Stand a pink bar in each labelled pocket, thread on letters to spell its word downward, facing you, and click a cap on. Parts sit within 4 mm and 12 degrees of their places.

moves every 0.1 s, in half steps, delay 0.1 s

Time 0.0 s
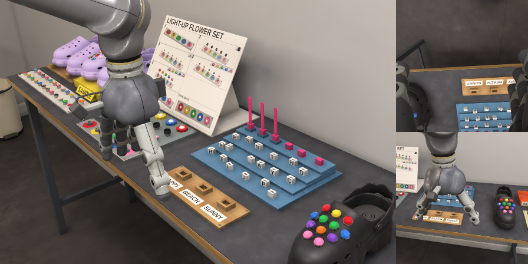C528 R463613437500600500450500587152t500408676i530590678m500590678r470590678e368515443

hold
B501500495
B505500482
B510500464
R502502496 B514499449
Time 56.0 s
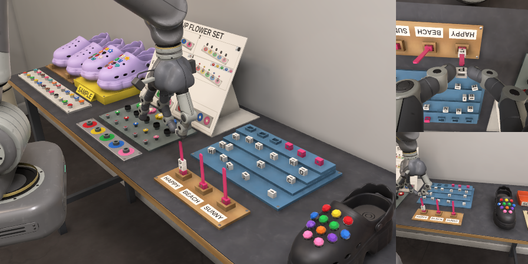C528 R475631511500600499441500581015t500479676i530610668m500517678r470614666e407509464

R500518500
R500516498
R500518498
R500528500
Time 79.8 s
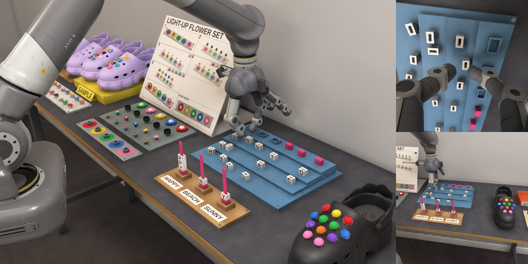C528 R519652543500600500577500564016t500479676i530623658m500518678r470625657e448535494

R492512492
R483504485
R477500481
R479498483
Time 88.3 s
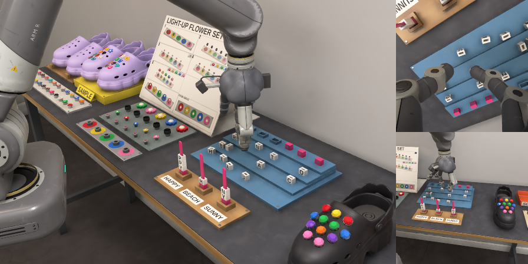C528 R515638507499600501487499599024t500475676i530625657m500523679r470624657e438520470

R539538590500446498500
R539538586502454498500
R534534574502468498500
R525526555502486498500
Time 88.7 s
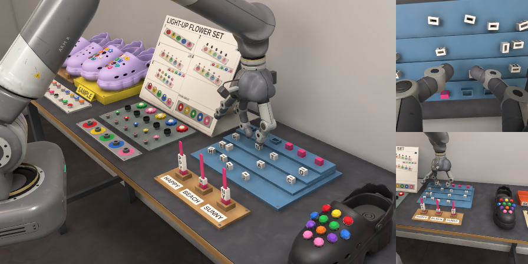C528 R523647527499600500447500585024t500475676i530625657m500523679r470624657e452532479

R514514531
hold
hold
hold
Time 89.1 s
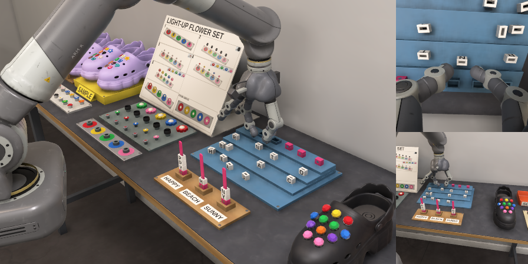C528 R527651535500600500441500581024t500475676i530625657m500523679r470624657e456537483

R500500500
hold
R502506500
R502514500
R502522500
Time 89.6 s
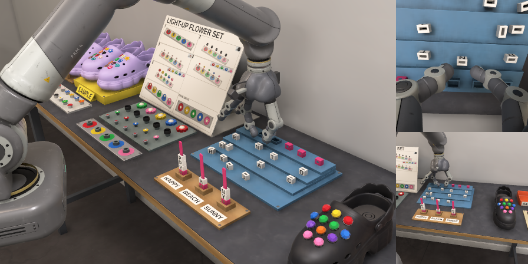C528 R527651535500600500441500581024t500475676i530625657m500523679r470624657e456537483

R500526500
R498522500
R500516500
R500508500
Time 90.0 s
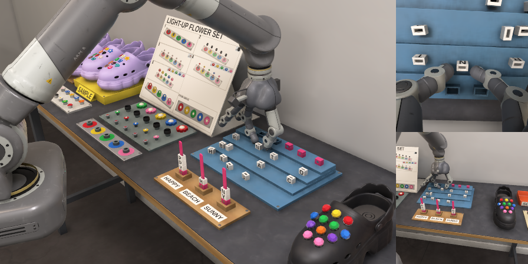C528 R527656535500600500442500581024t500475676i530625657m500523679r470624657e458539484

R500504500500498500500
hold
hold
R500502500500500500500t500505500m500494500
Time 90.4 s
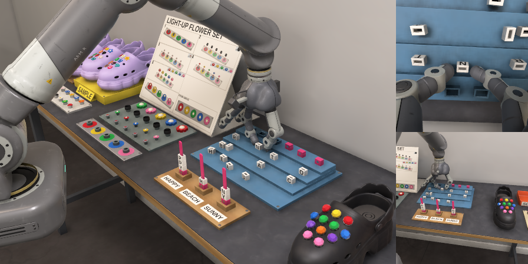C528 R527657535500600500441500581024t500476676i530625657m500523678r470624657e458539484

hold
Rt500506500m500494500
Rt500503499i500499501m500496498
Rt500503499i500495504m500495498r500497503
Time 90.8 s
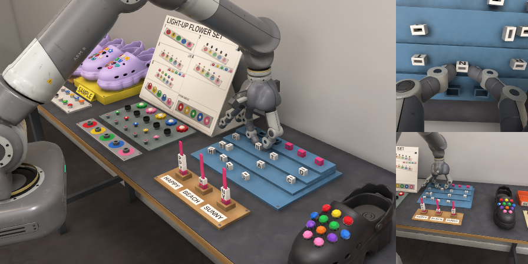C528 R527657535500600500441500581015t500480676i530625657m500518679r470624657e458539484

Rt500504499i500493506m500494498r500495504
R498492498i500493506r500494505
R496474494i500492506
R486460471
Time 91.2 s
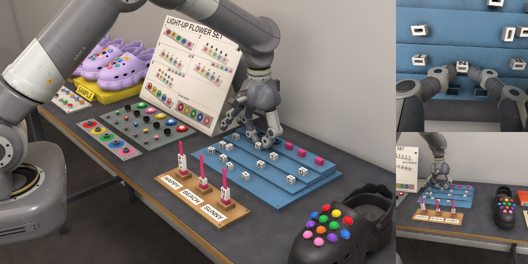C528 R527656535500600500441500581014t500480676i530618663m500518678r470616664e458539484

R472458438
R463460412i500497502r500502499
R460462404
R458464406
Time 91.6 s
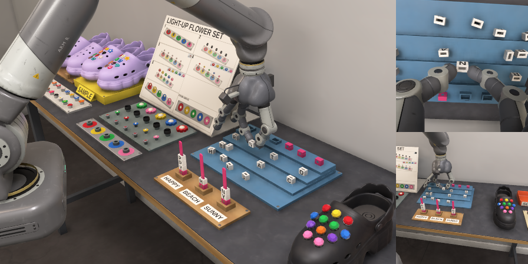C528 R521647520501600500441500581014t500480676i530612667m500518678r470615665e450530476

R456464406
R456462404r500499501
R458462404
R458464406
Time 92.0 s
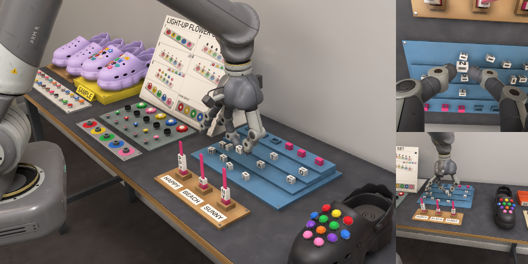C528 R512639500501600501441500581014t500480676i530611667m500518678r470616664e436519465

R460466406r500500499
R465470418
R474476439
R486486467
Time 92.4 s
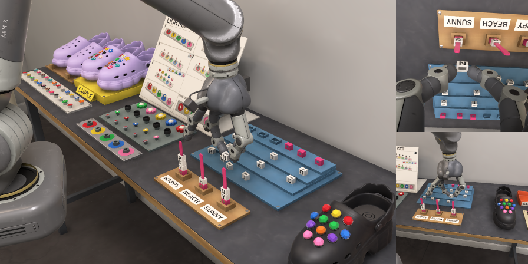C528 R503632481501600501441500581014t500480676i530611667m500518678r470612668e422512459

R495494486
hold
hold
R500500500500502500500
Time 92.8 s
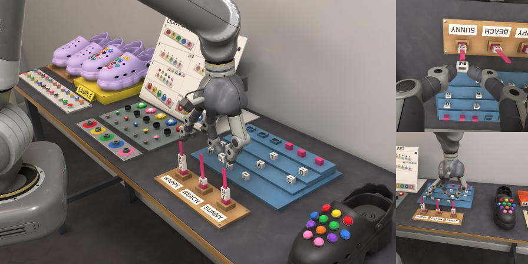C528 R502630478500600500441500581014t500480676i530611667m500518678r470611668e419511458

hold
hold
R502510500
R502518500500500502500
